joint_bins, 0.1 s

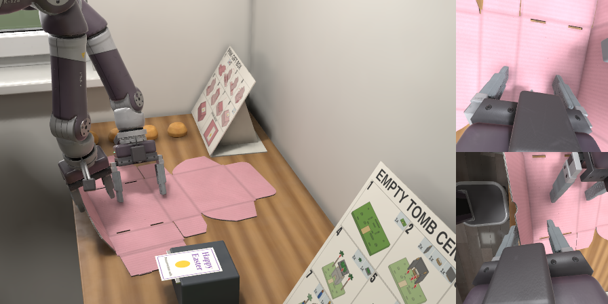R joints -17 30 50 105 -31 -22 -51, 346 -57 921, 18 25 -95, 97 13 22, 61. L joints -11 55 41 63 61 29 -135, 466 11 870, 0 -44 -90, -100 0 0, 94. Torso joints 849. Base. Camera 173 -1297 1673, 32 83 -46, 93 -36 1

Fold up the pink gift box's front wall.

127 129 124 125 128 136 130 149 128 128 128 128 128 128 128 255 128 128 128 128
